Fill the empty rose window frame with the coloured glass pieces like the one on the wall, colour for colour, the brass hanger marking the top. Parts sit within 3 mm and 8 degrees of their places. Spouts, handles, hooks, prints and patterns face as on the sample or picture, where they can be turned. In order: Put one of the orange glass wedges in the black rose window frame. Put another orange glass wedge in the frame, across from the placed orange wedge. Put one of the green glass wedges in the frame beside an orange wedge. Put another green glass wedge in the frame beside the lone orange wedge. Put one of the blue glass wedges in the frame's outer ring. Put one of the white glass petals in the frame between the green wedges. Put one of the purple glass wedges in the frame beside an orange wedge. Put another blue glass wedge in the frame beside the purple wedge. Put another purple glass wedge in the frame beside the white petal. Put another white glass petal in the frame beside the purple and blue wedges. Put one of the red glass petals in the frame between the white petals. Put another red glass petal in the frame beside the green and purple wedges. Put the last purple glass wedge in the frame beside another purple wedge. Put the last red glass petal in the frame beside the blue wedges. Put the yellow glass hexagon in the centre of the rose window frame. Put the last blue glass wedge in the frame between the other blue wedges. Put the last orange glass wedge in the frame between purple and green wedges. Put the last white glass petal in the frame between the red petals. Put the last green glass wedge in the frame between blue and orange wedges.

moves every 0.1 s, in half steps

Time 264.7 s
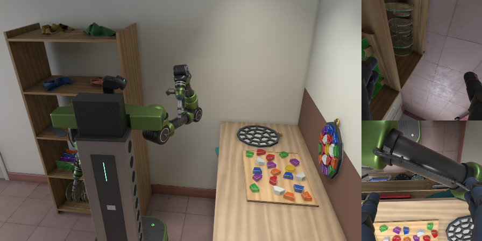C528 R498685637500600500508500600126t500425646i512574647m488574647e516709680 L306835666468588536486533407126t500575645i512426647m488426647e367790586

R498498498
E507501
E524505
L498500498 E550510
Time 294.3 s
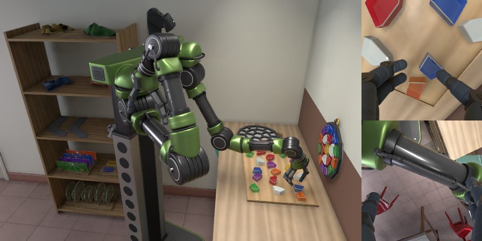C528 R475603461500600500587500451126t500425646i512574647m488574647e506627427 L647746549499600500597500526044t500531645i512470647m488470647e553700584

L511510400498536498500
L507510424498528498500
L503506456498516500500
hold
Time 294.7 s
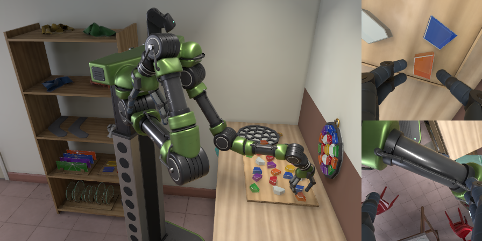C528 R475603461500600500587500451126t500425646i512574647m488574647e506627427 L649748536500600500599500510044t500531645i512470647m488470647e556697578

L500500498500502500500
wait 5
L500498504
hold
hold
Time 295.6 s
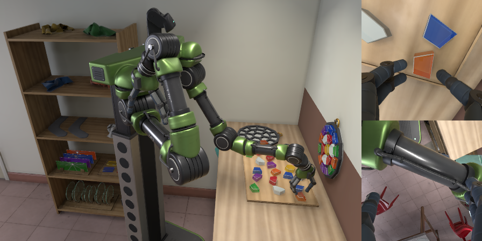C528 R475603461500600500587500451126t500425646i512574647m488574647e506627427 L649748536500600500599500510044t500531645i512470647m488470647e556696577

hold
L500516504
L500530504
L500536504
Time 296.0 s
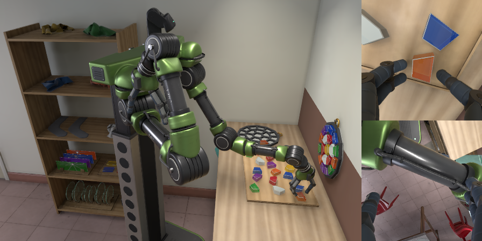C528 R475603461500600500587500451126t500425646i512574647m488574647e506627427 L649752536500600500599500510044t500531645i512470647m488470647e556696578

L500528504t500496500i500505500m500505500
L500518502t500495500m500506500
L498510502i500505500
Lt500496500i500505500m500506500
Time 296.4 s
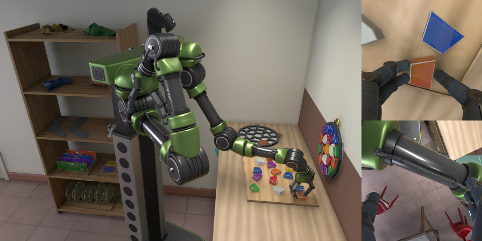C528 R475603461500600500587500451126t500425646i512574647m488574647e506627427 L649755536500600500599500510035t500527645i512475647m488475647e557696578

Lt500496500i500505500m500506500
Lt500496500i500505500m500506500
Lt500498499i500502499m500502499
Lt500495498i500504498m500504498
L498498502t500491497i500506498m500507497
L498488502t500490497i500507498m500508498
L498474502
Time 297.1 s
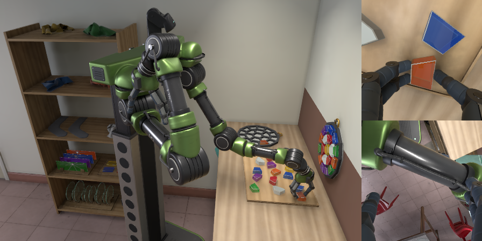C528 R475603461500600500587500451126t500425646i512574647m488574647e506627427 L649755536500600500599500510030t500525645i512477646m488478647e556696578

L500458502
L498448506
L498450520500496500500
L495460542500492500500
